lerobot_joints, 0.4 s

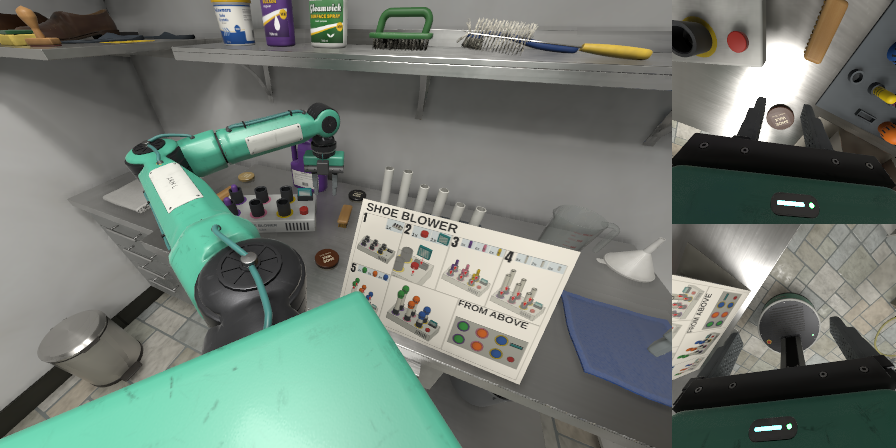R joints 111 25 -92 105 -70 92 -100, 499 -38 288, 0 0 -100, 0 -100 0, 110. L joints 86 110 -79 109 94 -96 60, 325 660 190, 0 0 -100, 87 -49 0, 44. Torso joints 685. Base. Head 65 40. Camera 90 80 585, 32 69 -65, 91 -42 0
{"right_j1.pos": 110.9, "right_j2.pos": 25.1, "right_j3.pos": -91.6, "right_j4.pos": 105.4, "right_j5.pos": -69.8, "right_j6.pos": 92.1, "right_j7.pos": -99.6, "right_grip.pos": 100, "left_j1.pos": 86.1, "left_j2.pos": 109.7, "left_j3.pos": -79.0, "left_j4.pos": 108.6, "left_j5.pos": 93.7, "left_j6.pos": -96.3, "left_j7.pos": 60.0, "left_grip.pos": 40, "t1.pos": 685.1, "forward.pos": 0.0, "left.pos": 0.0, "turn_left.pos": 0.0, "pan.pos": 64.9, "tilt.pos": 40.3}

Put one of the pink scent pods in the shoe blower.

{"right_j1.pos": 111.0, "right_j2.pos": 25.1, "right_j3.pos": -91.5, "right_j4.pos": 105.5, "right_j5.pos": -69.8, "right_j6.pos": 92.1, "right_j7.pos": -99.5, "right_grip.pos": 100, "left_j1.pos": 83.8, "left_j2.pos": 97.0, "left_j3.pos": -76.9, "left_j4.pos": 107.1, "left_j5.pos": 93.0, "left_j6.pos": -96.1, "left_j7.pos": 69.3, "left_grip.pos": 40, "t1.pos": 685.1, "forward.pos": 0.0, "left.pos": 0.0, "turn_left.pos": 0.0, "pan.pos": 64.9, "tilt.pos": 40.3}
